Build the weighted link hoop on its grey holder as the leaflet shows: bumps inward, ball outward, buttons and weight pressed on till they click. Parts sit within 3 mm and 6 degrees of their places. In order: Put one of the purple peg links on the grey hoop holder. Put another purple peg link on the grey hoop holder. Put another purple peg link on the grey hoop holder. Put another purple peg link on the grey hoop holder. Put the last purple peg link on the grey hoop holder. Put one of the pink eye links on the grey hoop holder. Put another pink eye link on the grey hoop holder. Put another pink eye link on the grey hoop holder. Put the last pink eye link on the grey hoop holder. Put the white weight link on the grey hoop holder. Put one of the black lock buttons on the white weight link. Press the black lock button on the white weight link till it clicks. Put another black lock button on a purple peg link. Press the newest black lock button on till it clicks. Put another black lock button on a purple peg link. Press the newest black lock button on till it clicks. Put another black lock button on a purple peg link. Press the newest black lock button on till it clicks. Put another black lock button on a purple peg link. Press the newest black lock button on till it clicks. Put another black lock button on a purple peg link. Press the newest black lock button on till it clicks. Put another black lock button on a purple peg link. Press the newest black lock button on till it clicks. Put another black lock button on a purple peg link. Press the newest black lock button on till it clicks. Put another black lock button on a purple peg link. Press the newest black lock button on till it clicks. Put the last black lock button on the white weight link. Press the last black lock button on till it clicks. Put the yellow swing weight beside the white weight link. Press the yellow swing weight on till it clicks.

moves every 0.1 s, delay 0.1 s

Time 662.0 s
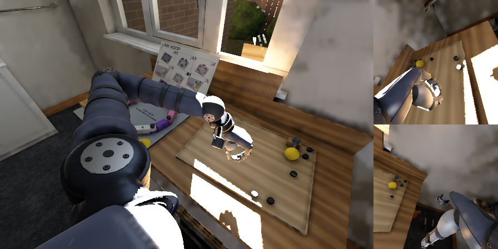C543 R607554272500600500583500556096t515488623i521606624m504606625r487607622l472604602e614527184 L540615337501600500400501502014t514471625i524442626m506442625r490458556l478458551e436555353 E556543

L466499554500471501500
L466499555500471500500
L466499555501472500500e476495484
L465500555501472501500e481498487
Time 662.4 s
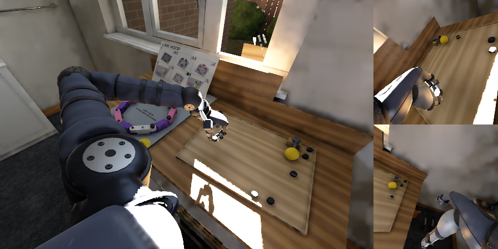C543 R607554272500600500583500556096t515488623i521606624m504606625r487607622l472604602e614527184 L527615358500600499406500465014t514471625i524442626m506442625r490458556l478458551e425552347 E556543

L465500554500471501500e487498490
L466499554500471500500e491498493
L466499554501472500500e495500496
L466500555501472500500
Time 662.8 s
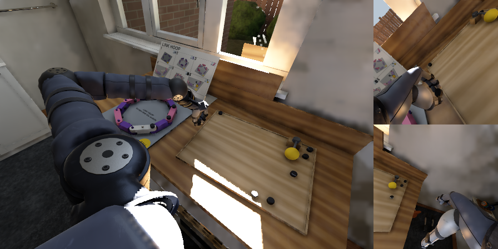C543 R607554272500600500583500556096t515488623i521606624m504606625r487607622l472604602e614527184 L513615381500600499429500429014t514471625i524442626m506442625r490458556l478458551e419551342 E556543

L466500555501471501500
L466499554500471501500
L466499554500471500500
L466499554501472500500
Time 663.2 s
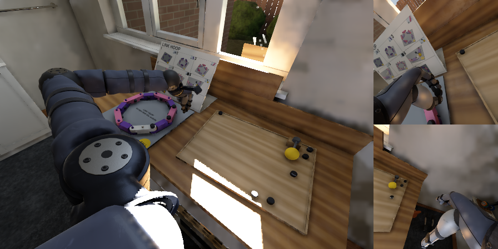C543 R607554272500600500583500555096t515488623i521606624m504606625r487607622l472604602e614527184 L498615405500600499465499406013t514470625i524442625m506442625r490458556l478458551e420551342 E556543

L466499554501472501500
L467499555500471501500
L468500553500472501500
L475500541501479501500
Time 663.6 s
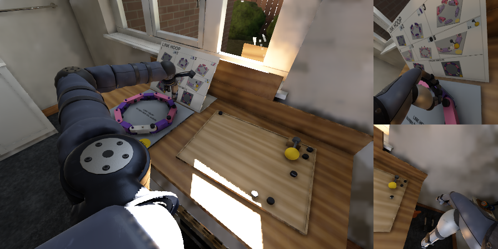C543 R607554272500600500583500555096t515488623i521606624m504606625r487607622l472604602e614527184 L483614428501600499506499400013t514470625i524442625m506442625r490458556l478458551e427553348 E556543

L484500526501486501500
L493499513501493501500
L499499504
hold
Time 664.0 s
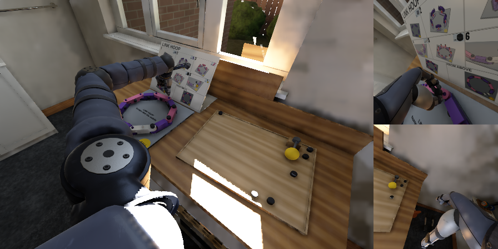C543 R607554272500600500583500555096t515488623i521606624m504606625r487607622l472604602e614527184 L475614441500600499529499404013t514470625i524442625m506442625r490458556l478458551e435555352 E556543

Lt503487496r500499500
hold
hold
hold
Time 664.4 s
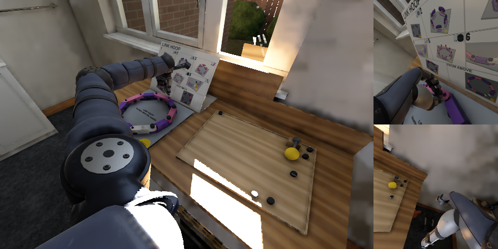C543 R607554272500600500583500555096t515488623i521606624m504606625r487607622l472604602e614527184 L476614441500600500529500404013t515470625i524442626m506442625r490457556l478458551e435555352 E556543

L501507500500500499500
L501514500
L501514500t501488497i498508497
L500511499
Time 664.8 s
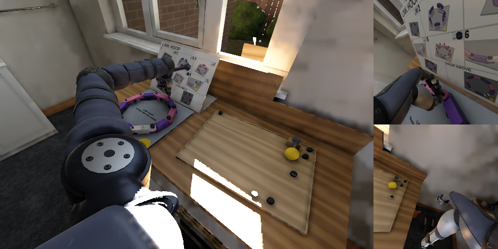C543 R607554272500600500583500556096t515488623i521606624m504606625r487607622l472604602e614527184 L476617441501600500529500404013t515470624i524442626m506442625r490457556l478458551e436555353 E556543

L500507499
L500505499
L500504500
L500505500
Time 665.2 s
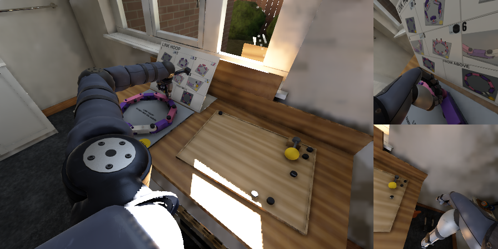C543 R607554272500600500583500556096t515488623i521606624m504606625r487607622l472604602e614527184 L476621441501600500529500404014t515471625i523442625m506442625r490457556l478458551e436556353 E556543

L500505500
L500506500
hold
hold
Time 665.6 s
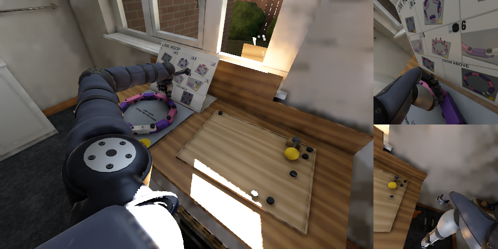C543 R607554272500600500583500556096t515488623i521606624m504606625r487607622l472604602e614527184 L476621441501600500529500404013t515471625i523442625m506443624r490457556l478458551e436556353 E556543

hold
L499497500
L499489500
L500485500500499500500
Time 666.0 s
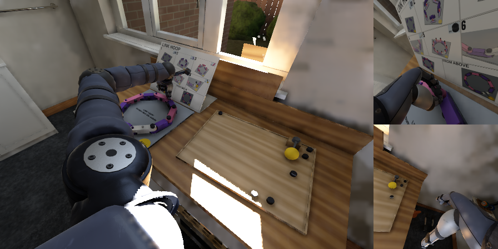C543 R607554272500600500583500556096t515488623i521606624m504606625r487607622l472604602e614527184 L476620441500600500529500404013t515471625i523442625m506443625r490457556l478458551e436555353 E556543

L500485500
L500490500
hold
hold
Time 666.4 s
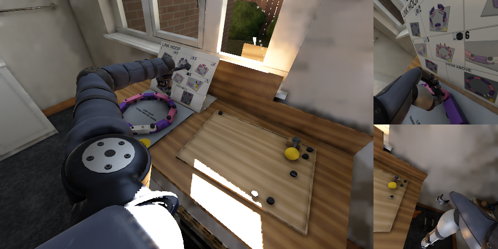C543 R607554272500600500583500555096t515488623i521606624m504606625r487607622l472604602e614527184 L476615441500600500530500405013t515471625i523442625m506443625r490457556l478458551e435555353 E556543

hold
Lt500487497
hold
hold
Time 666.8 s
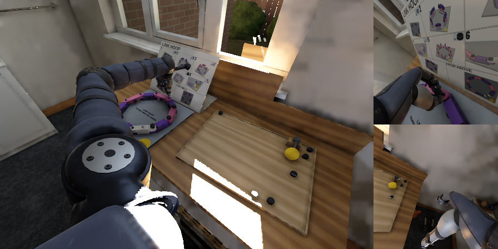C543 R607554272500600500583500556096t515488623i521606624m504606625r487607622l472604602e614527184 L476616441500600500530500405014t514471625i523442625m506443625r490457556l478458551e435555352 E556543

L500498500
L500496499500500501500
L500496499
hold
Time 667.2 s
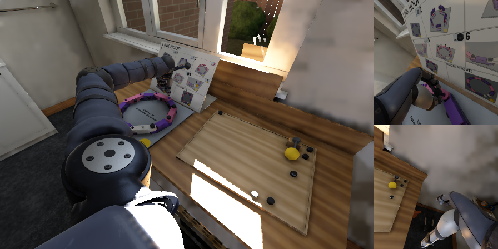C543 R607554272500600500583500556096t515488623i521606624m504606625r487607622l472604602e614527184 L476615441500600500530500405013t514471625i523442625m506442625r490457556l478458551e435555352 E556543

hold
hold
L500500500
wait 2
L500507500500499500500
L500514500500499499500
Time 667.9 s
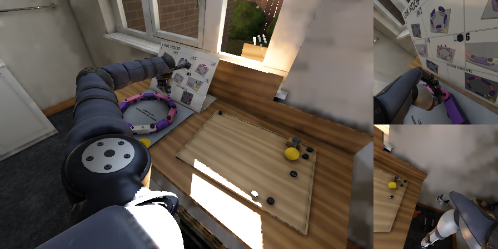C543 R607554272500600500583500556096t515488623i521606624m504606625r487607622l472604602e614527184 L476614441500600500530500405013t514471625i523442625m506442625r490457556l478458551e435555352 E556543

L500514501t503487497
L500510501
L500506500
L500504499
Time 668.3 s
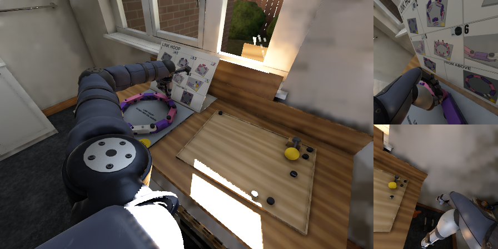C543 R607554272500600500583500556096t515488623i521606624m504606625r487607622l472604602e614527184 L476620441500600500531500405014t515471625i523442625m506443625r490457556l478458551e436556353 E556543

L500504499
L500505500
L500505500
L501504500
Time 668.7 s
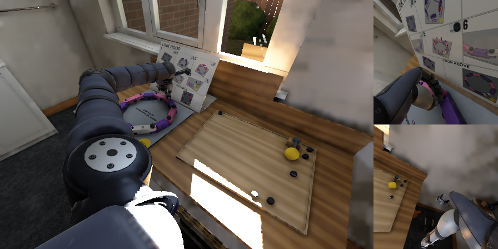C543 R607554272500600500583500556096t515488623i521606624m504606625r487607622l472604602e614527184 L476622441500600500531500405013t515471625i523442625m506443625r490457556l478458551e437556353 E556543

hold
hold
hold
L501501500t501494499i500504499m500503499
L501500500t501500500i500500501m500501500
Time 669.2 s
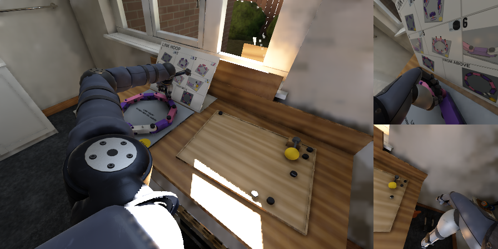C543 R607554272500600500583500556096t515488623i521606624m504606625r487607622l472604602e614527184 L476622441500600500531500405014t514471625i524442625m506442625r490457556l478458551e437556353 E556543

L501499500t500502500i500499500m500499500
L501497500t500503500i499497500m500497500
L500493500t500503500i499496499m500496500
L500489500t500506500i500491500m500490500r500501502l500501501
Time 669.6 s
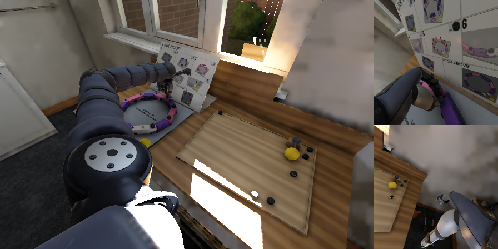C543 R607554272500600500583500555096t515488623i521606624m504606625r487607622l472604602e614527184 L476621441500600500531500405020t514474625i523439626m506439625r490457556l478458551e437556353 E556543

L499489500t501504500i500491500m500491500r500500504l501503503
L499491501t501501499i501494500r500501504l501502505
L496495509r500503504l500501503
L494498516r500502504l500500502
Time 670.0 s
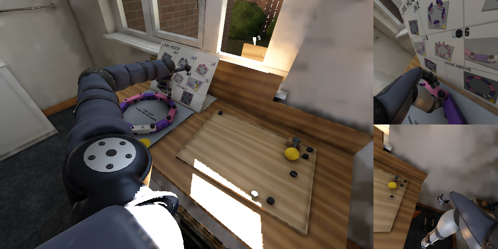C543 R607554272500600500583500555096t515488623i521606624m504606625r487607622l472604602e614527184 L476618442500600500531500405032t515477625i524430626m506430625r490458560l479461555e436555353 E556543

L496502513r500501505l500500502
L499505506
L499504501500500501500l501500502
L500503499
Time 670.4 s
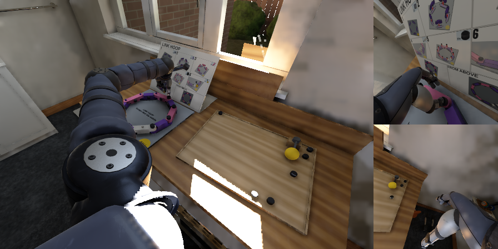C543 R607554272500600500583500556096t515488623i521606624m504606625r487607622l472604602e614527184 L474619446500600500531500405031t515476624i524430625m506430625r490460566l478461557e440557354 E556543

Ll500500502
hold
Ll500500501
hold
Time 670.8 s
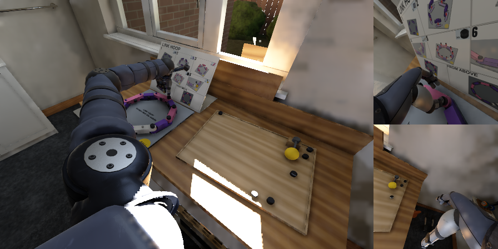C543 R607554272500600500583500556096t515488623i521606624m504606625r487607622l472604602e614527184 L474619446500600500531500405031t515476624i524430625m506430625r490460566l478461559e440557355 E556543

hold
L500503500t500501501
L500506500
L500508500
L500509501
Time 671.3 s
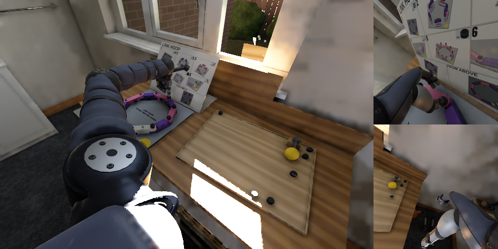C543 R607554272500600500583500555096t515488623i521606624m504606625r487607622l472604602e614527184 L474619446500600500531500405031t515476624i524430625m506430625r490460566l478461559e440557355 E556543

L500509501
hold
L499505501
L499502501
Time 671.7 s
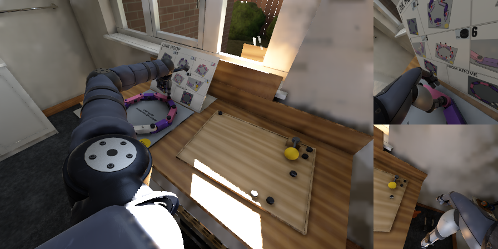C543 R607554272500600500583500556096t515488623i521606624m504606625r487607622l472604602e614527185 L474619446500600499531499405030t515475624i524430625m506430625r490460566l478461559e440557355 E556543

L499501501t500503501
hold
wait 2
L500502500500500500500t500503500
hold
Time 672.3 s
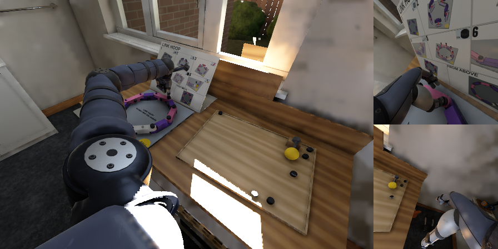C543 R607554272500600500583500555096t515488623i521606624m504606625r487607622l472604602e614527184 L474619446500600499531499405031t515476625i524430625m506430625r490460566l478461559e440557355 E556543

hold
hold
L500498500
L501495498t500503500
L504495490t500501500
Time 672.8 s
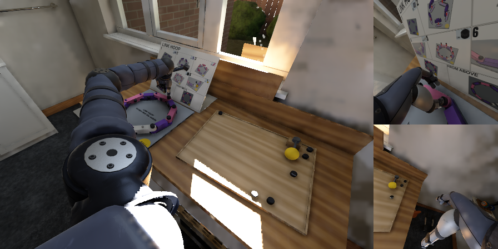C543 R607554272500600500583500556096t515488623i521606624m504606625r487607622l472604602e614527184 L474619446500600499531499405033t515478625i524430625m506430625r490460566l478461559e440557354 E556543

L506498483t500498500
L504502487
L501507495
L500510499
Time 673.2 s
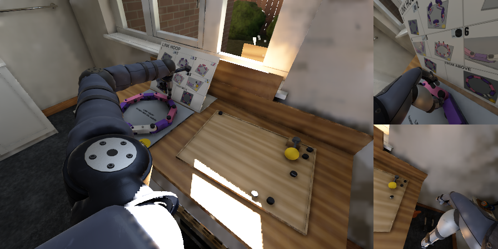C543 R607554272500600500583500556096t515488623i521606624m504606625r487607622l472604602e614527184 L476618441500600500531500405032t515477625i524430625m506430625r490460566l478461559e436556353 E556543

L500511500
L500506500
hold
hold
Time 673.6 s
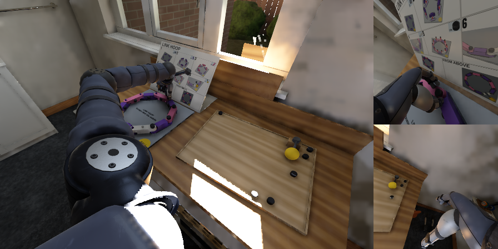C543 R607554272500600500583500556096t515488623i521606624m504606625r487607622l472604602e614527184 L476622441500600500531500405031t515476625i524430625m506430625r490460566l478461559e437556353 E556543

L500501500t500494500i500505500m500505500
hold
Lt500494500i500506500m500505500
Lt500499500i500506500m500505500
Li500506500m500505500
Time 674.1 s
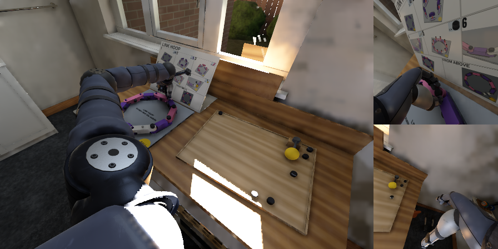C543 R607554272500600500583500556096t515488623i521606624m504606625r487607622l472604602e614527184 L476622441500600499531500405021t515471625i524435626m506435625r490460566l478461559e437556353 E556543

Li500506500m500505500
Li500506500m500500499
Lt500493498i499502499m500501499
Lt501488497i499502498m500503498r500500498l500500498
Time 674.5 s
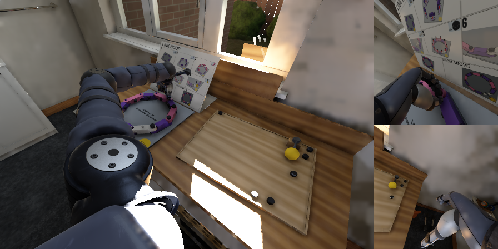C543 R607554272500600500583500555096t515488623i521606624m504606625r487607622l472604602e614527184 L476622441500600500531500405017t515473625i525442626m506439625r490460566l478461559e437556353 E556543

Lm500504499r500500497l501500497
Lt501491498i499504499r500500497
Li499505499r500500497l501499497
Lr500500497
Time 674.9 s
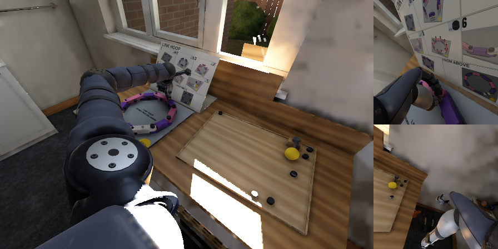C543 R607554272500600500583500555096t515488623i521606624m504606625r487607622l472604602e614527184 L476622441500600499531500405016t515470624i524440625m506439625r490460563l479461557e437556353 E556543

Lt501491498m500505498r500500497l500500498
Li499505498r500500497l500500498
L500498500l500499498
L500497500t501490497r500499498l500499498
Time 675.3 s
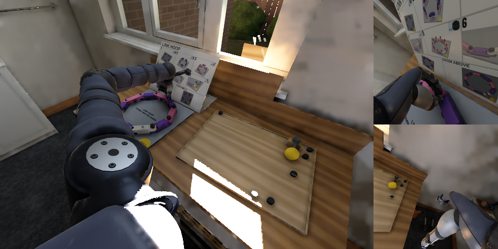C543 R607554272500600500583500555096t515488623i521606624m504606625r487607622l472604602e614527184 L476622441500600500531500405015t515470625i524441625m507439625r490460559l479460553e437556353 E556543

Lr500499498
Lt501489497l500499499
Lr499499499l500499499
Lm499505498
Lr500499499
